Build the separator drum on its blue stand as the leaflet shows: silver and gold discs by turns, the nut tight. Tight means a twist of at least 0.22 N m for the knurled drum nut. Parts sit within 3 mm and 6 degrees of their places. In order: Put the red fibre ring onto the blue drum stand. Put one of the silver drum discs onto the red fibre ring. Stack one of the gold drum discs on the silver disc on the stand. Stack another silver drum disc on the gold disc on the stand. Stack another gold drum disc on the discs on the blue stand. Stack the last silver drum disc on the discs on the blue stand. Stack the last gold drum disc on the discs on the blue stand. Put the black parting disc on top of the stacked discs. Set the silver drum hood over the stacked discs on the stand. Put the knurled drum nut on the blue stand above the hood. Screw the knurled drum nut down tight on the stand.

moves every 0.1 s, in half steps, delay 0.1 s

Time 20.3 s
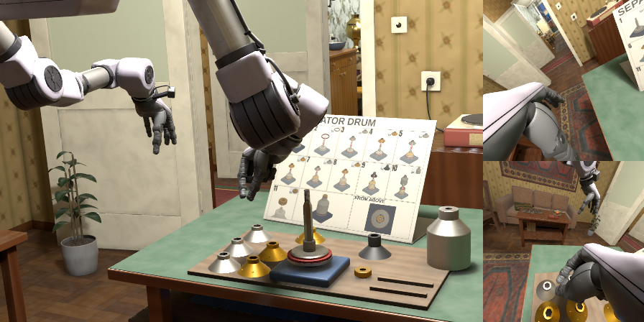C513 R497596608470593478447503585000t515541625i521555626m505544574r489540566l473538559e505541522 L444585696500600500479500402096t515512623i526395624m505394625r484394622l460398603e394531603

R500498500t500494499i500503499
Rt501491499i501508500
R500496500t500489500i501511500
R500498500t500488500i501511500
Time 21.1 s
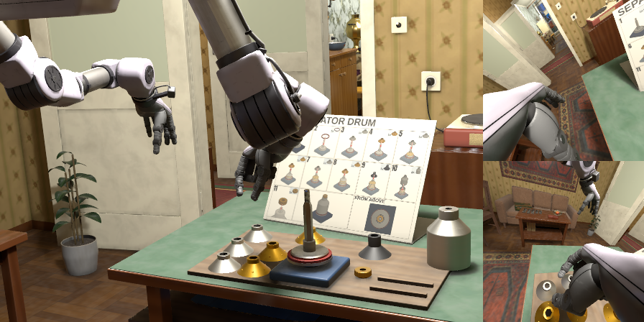C513 R497596608470593478447503585021t515522624i523571626m505544574r489540566l473538559e506540522 L444585696500600500479500402096t515512623i526395624m505394625r484394622l460398603e394531603

hold
R498500501
hold
hold
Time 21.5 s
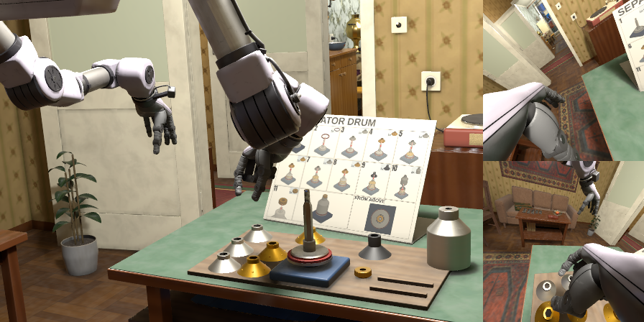C513 R497596608470593478447503585023t515520624i523573626m505544574r489540566l473538559e506540522 L444585696500600500479500402096t515512623i526395624m505394625r484394622l460398603e394531603

hold
R491518504500486500500
R482536509500470500500
R472544513500462500500
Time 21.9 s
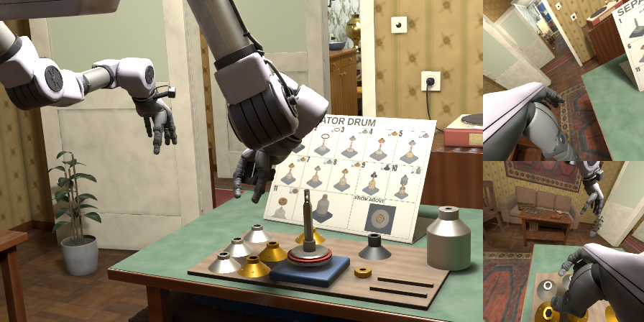C513 R495599609472593475439503579023t515520624i523573626m505544574r489540566l473538559e502543527 L444585696500600500479500402096t515512623i526395624m505394625r484394622l460398603e394531603

R472544513500462500500
R473544510500462500500
R473544510500462500500
R471546511499460498500
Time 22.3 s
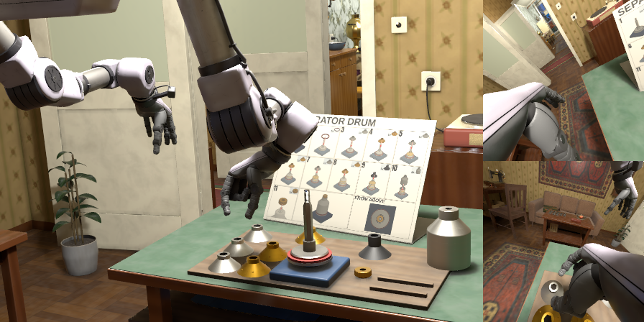C513 R491608610478593469422503562023t515520624i523573626m505544574r489540566l473538559e495545538 L444585696500600500479500402096t515512623i526395624m505394625r484394622l460398603e394531603

R471544511500462497500
R473544510502462499500
R473544510500460500500
R474542512499462498500
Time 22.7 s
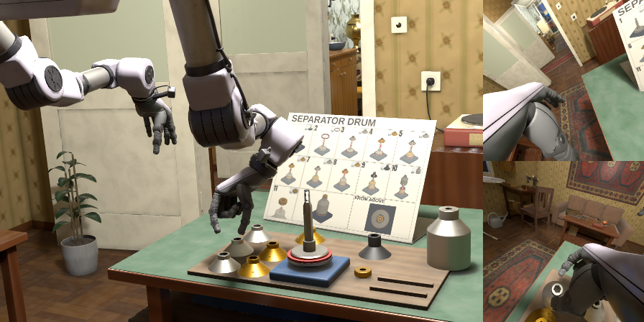C513 R485618613489593464406502535023t515520624i523573626m505544574r489540566l473538559e485545556 L444585696500600500479500402096t515512623i526395624m505394625r484394622l460398603e394531603

R476540511499466498500
R484530505500478500500
R494516502
R502508499
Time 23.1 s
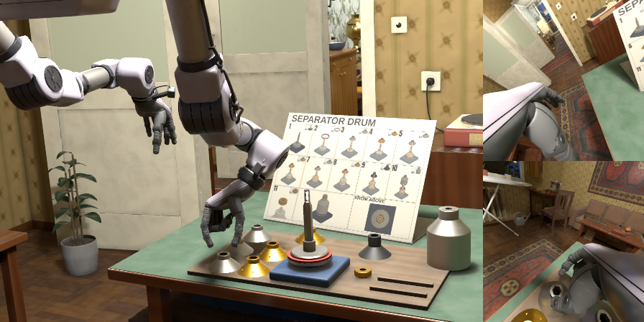C513 R481624614495592462402502519023t515520624i523573626m505544574r489540566l473538559e481543566 L444585696500600500479500402096t515512623i526395624m505394625r484394622l460398603e394531603

hold
hold
hold
R500510500
R500520500502500499500
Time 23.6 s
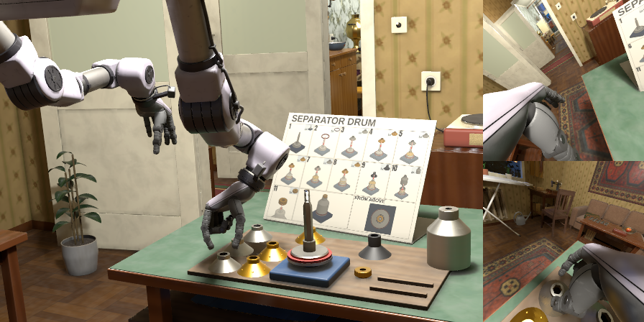C513 R482625614495593462402503519023t515520624i523573626m505544574r489540566l473538559e481543566 L444585696500600500479500402096t515512623i526395624m505394625r484394622l460398603e394531603

R500524500
R500522500t500503500i500498500
R500514500t500506500i499495500
R498508501i499495500
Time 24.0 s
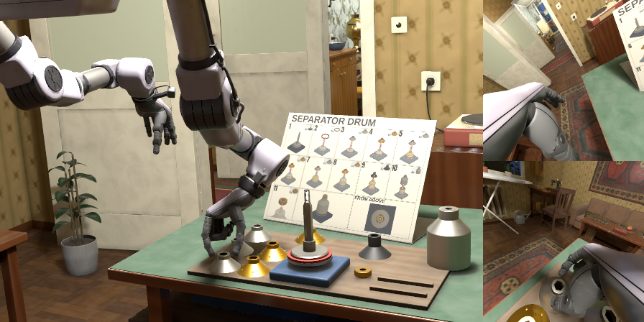C513 R482630614496593463402503519021t515522624i523571626m505544574r489540566l473538559e482542570 L444585696500600500479500402096t515512623i526395624m505394625r484394622l460398603e394531603

R500502500500502500500t500505500i499494500
Rt500504500i499494500
R502500499500502500500t500504500i499494500
R500500500500504500500t500500499i500498500
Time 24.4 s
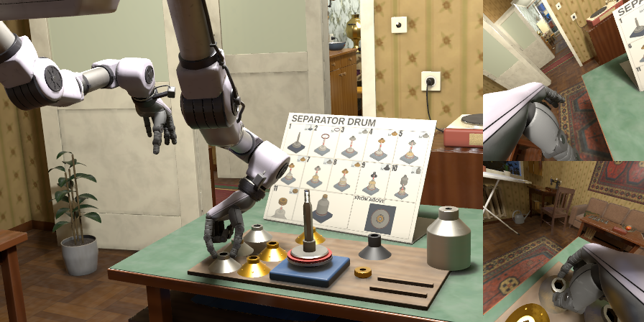C513 R482630614495593463402503520012t515527625i522565626m505544574r489540566l473538559e482542570 L444585696500600500479500402096t515512623i526395624m505394625r484394622l460398603e394531603

Rt501507498i500493497m500500499r500500499
R500498500500504500500t501513496i499487495m500500497r500500497l500500498
R500474500500504500500t502518495i499484494
R504446499500508500500m500500497r500500497l500500497
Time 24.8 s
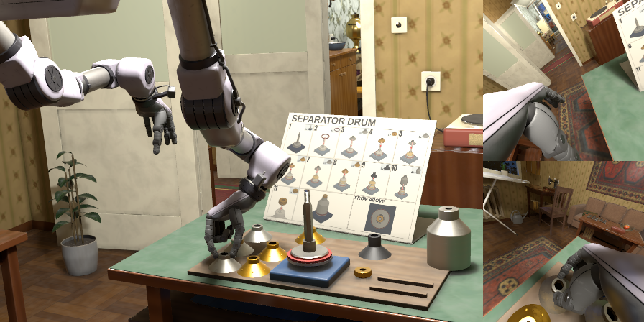C513 R481630614494593463403503523010t514528624i522563625m505544572r489540564l473538558e482543567 L444585696500600500479500402096t515512623i526395624m505394625r484394622l460398603e394531603

R521422492500512500500m500500497r500500497
R538406484500516500500m500500497l500500498
R556402478498520501500m500500497r500500497l500500498
R564406475498522501500
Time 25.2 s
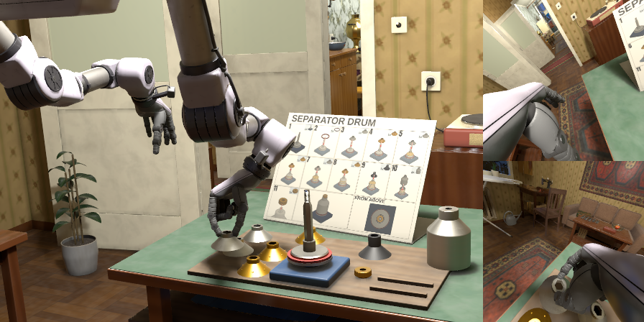C513 R487613612492593464405503531009t513529624i522563625m505544569r489540561l473538555e487546552 L444585696500600500479500402096t515512623i526395624m505394625r484394622l460398603e394531603

R570408473498524501500t504516495m500500497r500501497l500501498
R571408472498522501500
R576408471498522501500m500500497r500501498l500501498
R579414469500522503500
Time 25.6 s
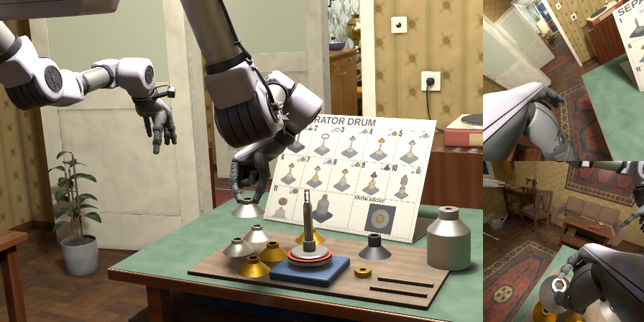C513 R500594607486593466411504546009t514529624i522563625m505544565r488541557l473539553e507541538 L444585696500600500479500402096t515512623i526395624m505394625r484394622l460398603e394531603

R588434465500524503500
R597460463500522503500i499484494m500501499r500501499l500501499
R596482464500520503500
R586496469498518501500
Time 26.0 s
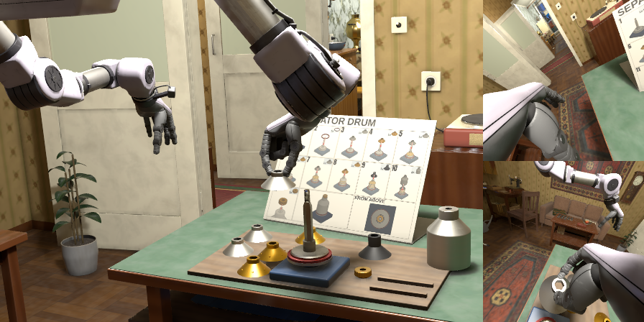C513 R518582600481593469419503559009t514529624i522563625m505545563r488542556l472539552e531524525 L444585696500600500479500402096t515512623i526395624m505394625r484394622l460398603e394531603

R551506482
R518510494500504500500
hold
hold
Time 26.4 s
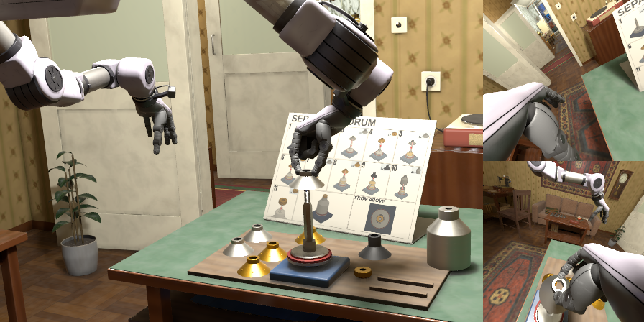C513 R527583596478593470423503564010t514529624i522563625m505545563r488542556l472540551e535520523 L444585696500600500479500402096t515512623i526395624m505394625r484394622l460398603e394531603

R502500499
hold
R500504500
R500524500500504497500
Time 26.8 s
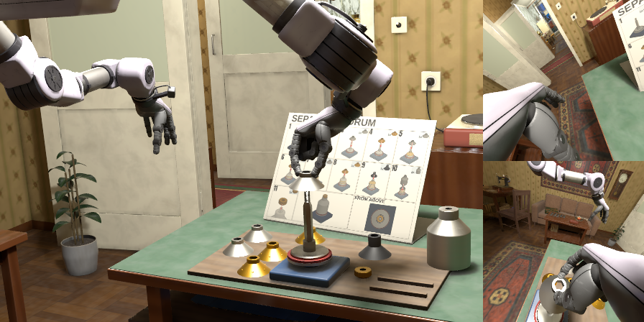C513 R527583596478593470423503564010t514529624i522563625m505545563r488542556l472540551e535520523 L444585696500600500479500402096t515512623i526395624m505394625r484394622l460398603e394531603

R498546501499508496500
R499558498
R498558501t505516495l500501499
R501558502
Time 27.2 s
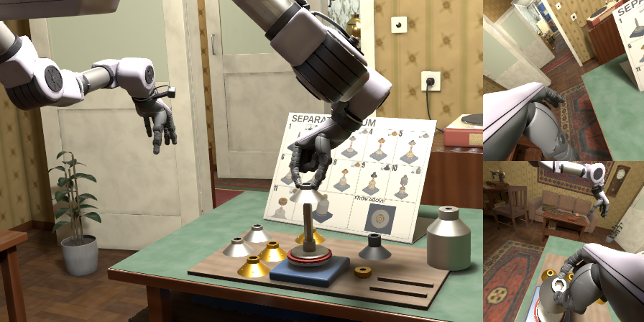C513 R527592596479593470426505567010t514529624i522563625m505545563r488542556l472540551e529527525 L444585696500600500479500402096t515512623i526395624m505394625r484394622l460398603e394531603

R500562500
R500568500
R500570500
R498570501
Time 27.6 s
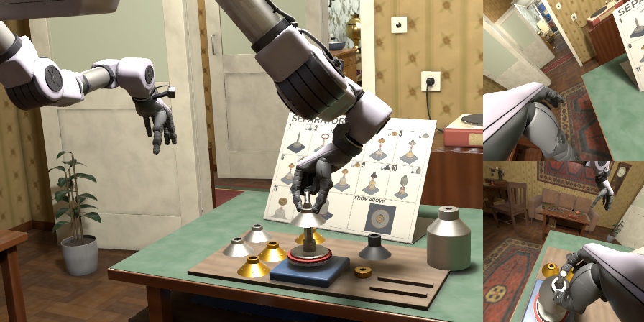C513 R527606596478593470426504567010t515529624i522563625m505545563r488542556l472541550e521533532 L444585696500600500479500402096t515512623i526395624m505394625r484394622l460398603e394531603

R500560500
R500540500
R500520500
hold
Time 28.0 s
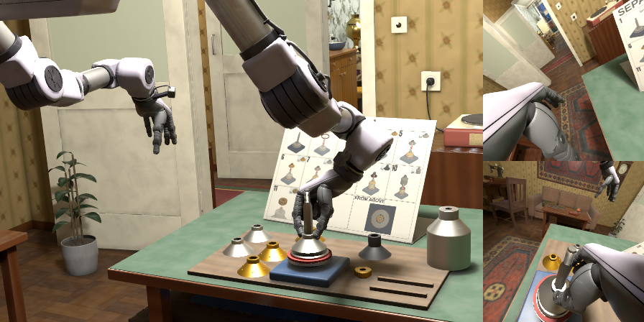C513 R527616596479593470426505567010t515529624i522563625m505545563r488542556l472541550e518536537 L444585696500600500479500402096t515512623i526395624m505394625r484394622l460398603e394531603

R500502500
hold
hold
Rt501508498i499492498
R500498500t499500500i500499500
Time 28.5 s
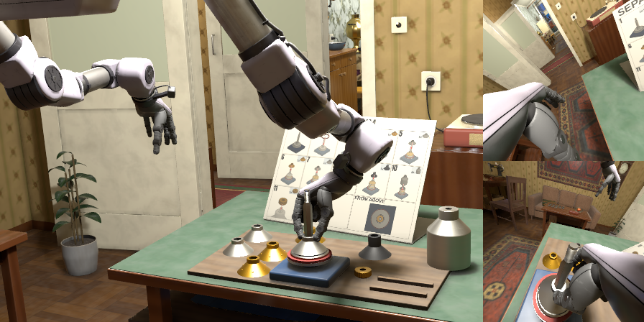C513 R527617596479593470426505567010t515529624i522563625m505545563r488542556l472541550e517536537 L444585696500600500479500402096t515512623i526395624m505394625r484394622l460398603e394531603

Rt500499500i500501500
R500500500500498500500
R500498500t501500500i500501500
R502494503500502500500t501499500
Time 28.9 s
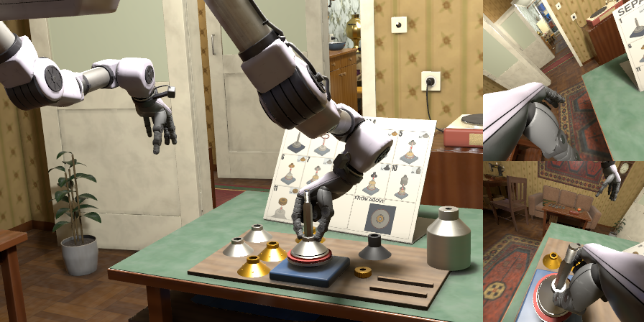C513 R527617596479593470425505566013t515527624i522565626m505545563r488542556l472541550e517536537 L444585696500600500479500402096t515512623i526395624m505394625r484394622l460398603e394531603

R515478521500504500500t500495500i500505500m500500501
R528462544500506500500t500493500i501507500m500499505r500498505l500499504
R529458576501506502500t500495500m500498507r500499505l501497505
R514468589501508502500m500499507r500500506l501498505
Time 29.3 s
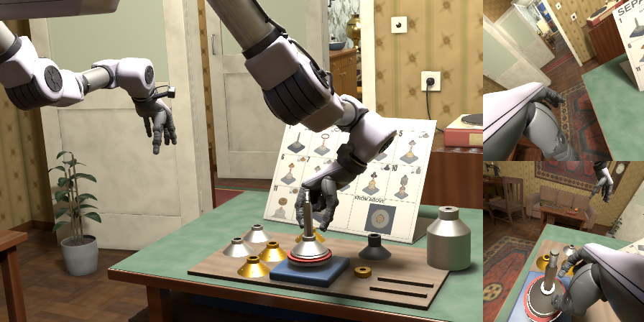C513 R532611605478593471428504569022t515521624i523571626m505544568r488541560l473539554e520534543 L444585696500600500479500402096t515512623i526395624m505394625r484394622l460398603e394531603

R470488587501510502500m500500506r500499505l500499504
R431508571500512500500r500499505l500500504
R407532556500510500500r500499503
R410548546501510502500m500500501
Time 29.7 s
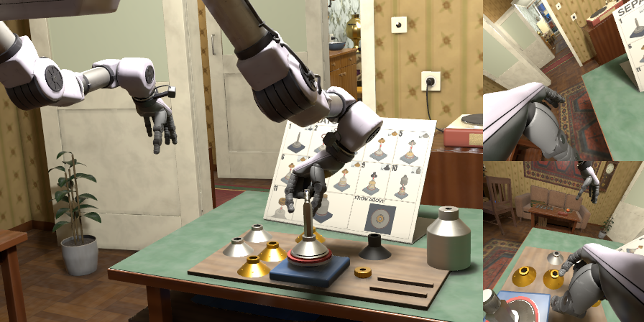C513 R520612620475593473433504574022t515520624i523572626m505544574r489540566l473538559e512537554 L444585696500600500479500402096t515512623i526395624m505394625r484394622l460398603e394531603

R432562533501508502500
R452570523500508500500
R474550512
R491526504
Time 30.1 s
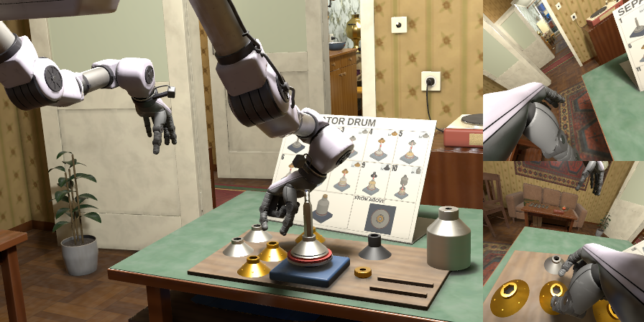C513 R510623626472592474437503577023t515520624i523572626m505543574r489540566l473538559e504539561 L444585696500600500479500402096t515512623i526395624m505394625r484394622l460398603e394531603

R502508499
hold
hold
hold
R500512500
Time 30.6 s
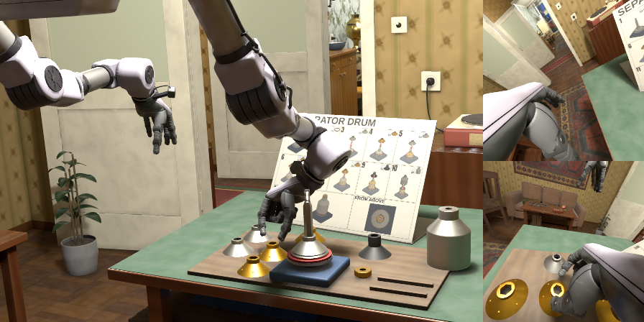C513 R510625626473593474437503578023t515520624i523572626m505543574r489540566l473538559e503539564 L444585696500600500479500402096t515512623i526395624m505394625r484394622l460398603e394531603

R501522502
R500524503501500502500
R500522500t500501500i500498500
R499514498t500504500i500495500
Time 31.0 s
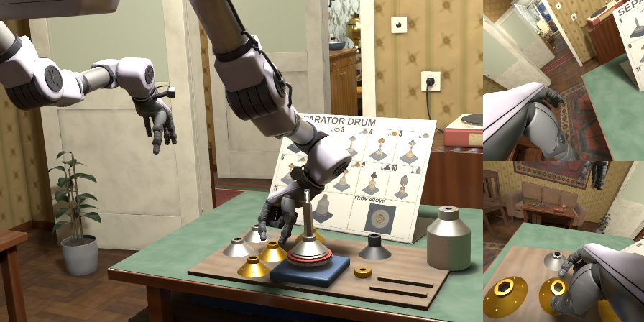C513 R510628626472593474437503578023t515520624i523572626m505543574r489540566l473538559e503537568 L444585696500600500479500402096t515512623i526395624m505394625r484394622l460398603e394531603

R500508500
Rt500504500i500495500
R501500502499498498500t500503500i500495500
R500500500500496500500t500503500i500495500
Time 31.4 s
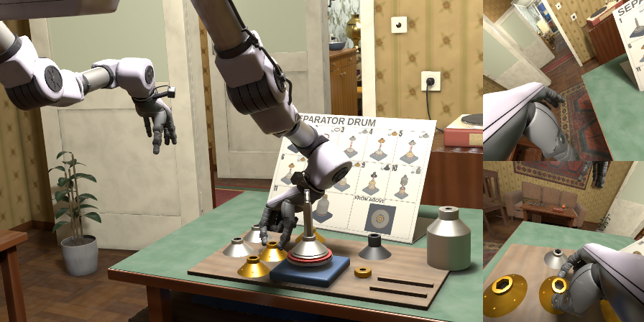C513 R510630626472593475437502578015t515525624i522566626m505543574r489540566l473538559e503535572 L444585696500600500479500402096t515512623i526395624m505394625r484394622l460398603e394531603

R499500498500496500500t500503500i500495500
R502500499500496500500t500499500i500498500
R500498500t500506499i499493498m500500499r500500499
R501478502500496500500t501512497i499488495m500500497r500500497l500500498
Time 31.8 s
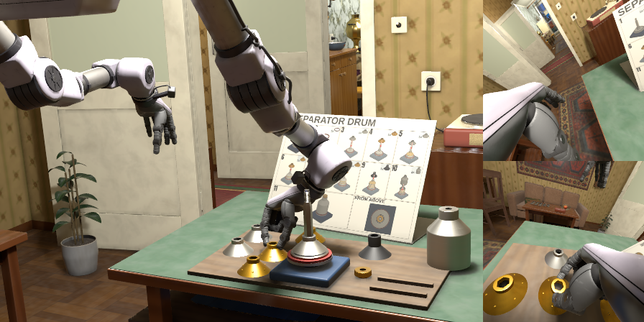C513 R510630626473593474435503576013t515526624i522563626m505543574r489540566l473538559e504535573 L444585696500600500479500402096t515512623i526395624m505394625r484394622l460398603e394531603

R500452500500496500500t502518495i499484493
R500424497500494500500i499485494m500500497r500500497l500500498
R501402494500490500500m500500497r500500497l500500498
R506396488498488501500i499484495m500500497l500500498
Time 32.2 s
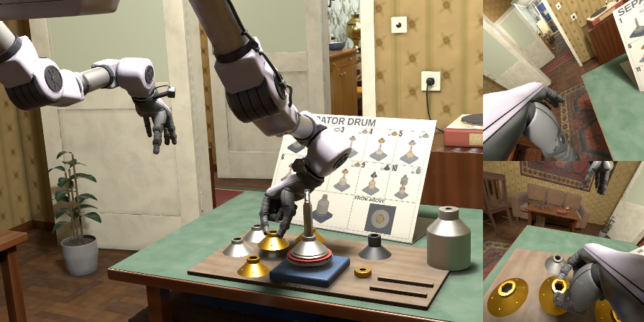C513 R510621626474593473433503574010t514527624i522561625m505543571r489540563l473538557e503539563 L444585696500600500479500402096t515512623i526395624m505394625r484394622l460398603e394531603

R513394478498488501500m500500497r500500497l500500498
R519400469498488501500
R525404459500486503500t504516496i499484494m500500497r500501497l500501498
R529408451500486503500
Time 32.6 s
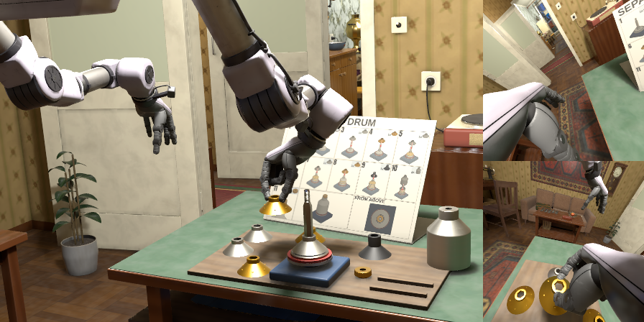C513 R512600622477593471427503568010t514528624i522561626m505544567r489540559l473538555e509539550 L444585696500600500479500402096t515512623i526395624m505394625r484394622l460398603e394531603

R534418442498488501500m500500497r500501498l500501498
R542440429498488501500
R548464420500486503500m500501498r500501499l500501498
R550486419498488504500
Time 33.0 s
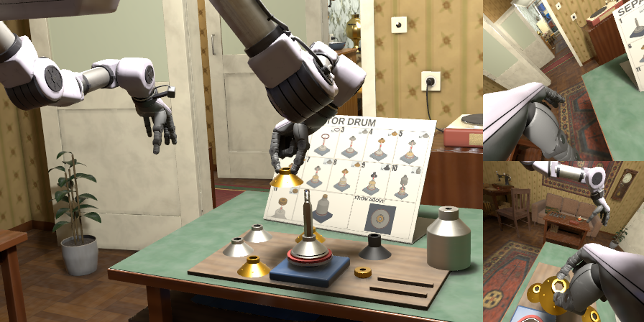C513 R519584610480593469421503561010t514528624i522561626m505544564r488541556l472539553e523532537 L444585696500600500479500402096t515512623i526395624m505394625r484394622l460398603e394531603

R543500431498490501500
R526508458
R509508486498498501500
hold
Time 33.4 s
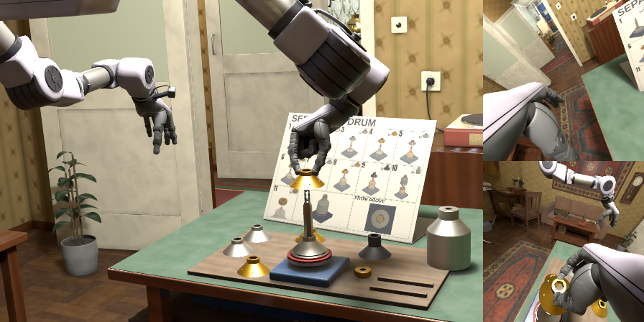C513 R527583596482593468417503555010t514528624i522561626m505545563r488542556l472540551e533523526 L444585696500600500479500402096t515512623i526395624m505394625r484394622l460398603e394531603

hold
hold
hold
R498528501500508500500
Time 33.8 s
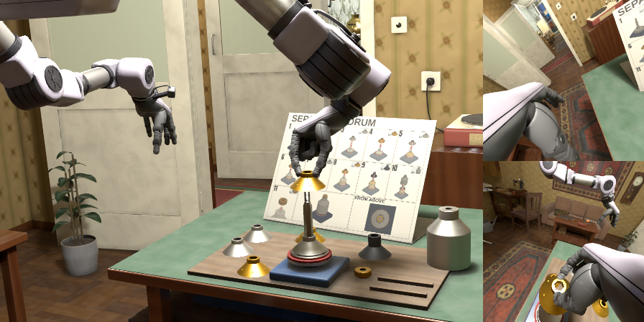C513 R527583596482593467416503555010t514528624i522561626m505545563r488542556l472540551e533523527 L444585696500600500479500402096t515512623i526395624m505394625r484394622l460398603e394531603

R497556502499514498500t505516495r500501500
R494572499497512500500
R498570501
R501572502
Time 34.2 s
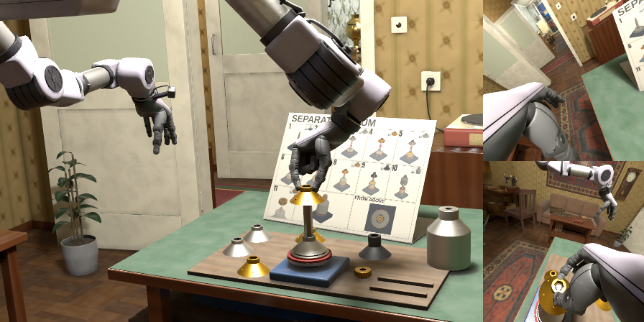C513 R527594596479592467421504561010t515528624i522561626m505545563r488543556l472540551e526530530 L444585696500600500479500402096t515512623i526395624m505394625r484394622l460398603e394531603

R500576500
R498578501
R500572500
R500550500
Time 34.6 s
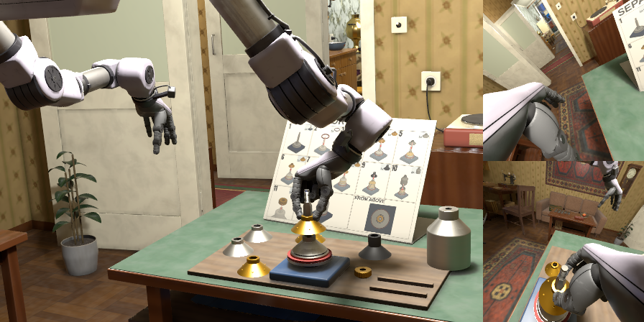C513 R527608597479592467421503561010t515528624i522561626m505545563r488543556l472540551e520534536 L444585696500600500479500402096t515512623i526395624m505394625r484394622l460398603e394531603

R500524500
hold
hold
hold
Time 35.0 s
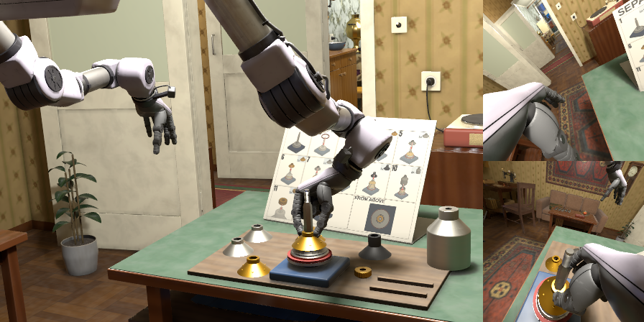C513 R527615597479592467420504560011t515527624i522561626m505545563r488543556l472540551e517536540 L444585696500600500479500402096t515512623i526395624m505394625r484394622l460398603e394531603

Rt501508498i499492497
R500500500t500499500i500499500
R500500500502498499500i500501500
hold
R500498500t501500500i500501500
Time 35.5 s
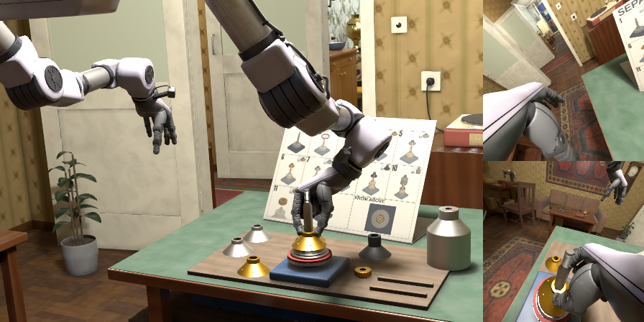C513 R527615597480592468420504560013t515526624i522562626m505545563r488543556l472540551e517536540 L444585696500600500479500402096t515512623i526395624m505394625r484394622l460398603e394531603

R502492503500502500500t500499500i500501500
R511474522500508500500t500495500i500505500m500500501
R518460544500516500500t500492500i501509499m500499505r500498504l500499504
R498470568500524500500t500494501i501508500m500500506r500497506
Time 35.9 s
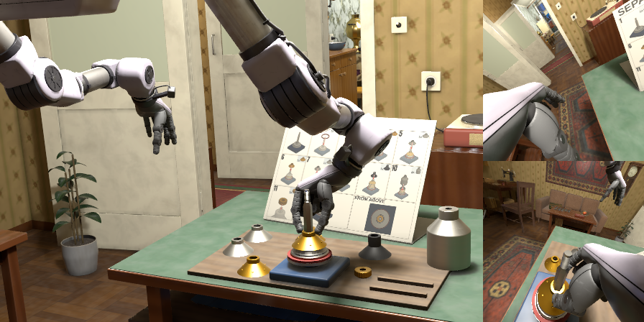C513 R527612598480593468421504562016t515524624i522565626m505545563r488543556l472540551e518535540 L444585696500600500479500402096t515512623i526395624m505394625r484394622l460398603e394531603

R467494579500532500500t500498500m500500506r500497507l500499505
R431518578501534502500t500501500m500500506r500499506l500499504
R415530570501532502500t500502500m500499505l500499504
R410538564502530499500
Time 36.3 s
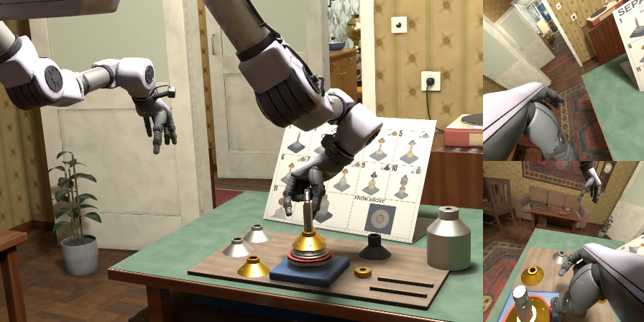C513 R522610613473592473435504576024t515519624i523573626m505544571r489540564l473539557e515537545 L444585696500600500479500402096t515512623i526395624m505394625r484394622l460398603e394531603

R409540562502530499500
R407540563502530499500
R411538561502530499500
R420534554502526499500
